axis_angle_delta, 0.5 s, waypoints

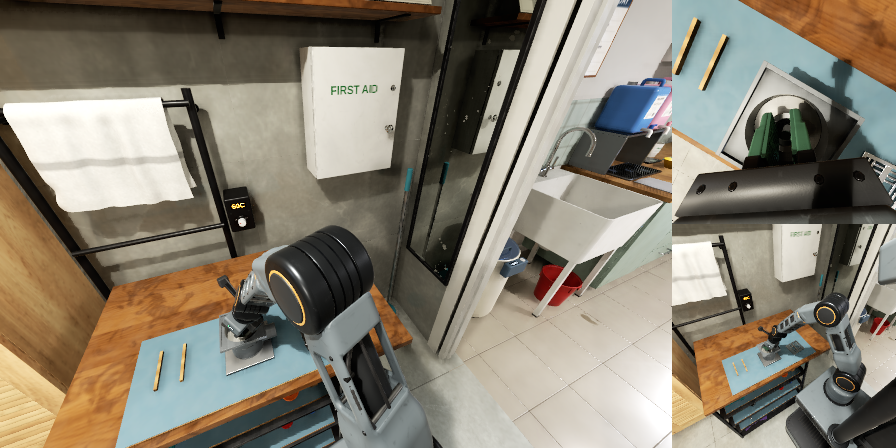R 523 153 116, 42 26 -87, 55 -84 1, 17. Base. Camera 18 124 728, 73 -40 -55, -48 -88 0

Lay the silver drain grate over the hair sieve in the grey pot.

position: 0.0 -0.1 2.5; rotation: -0.92 -0.33 0.22 0.1; gripper: 2.3
base: 0.0 0.0 0.0
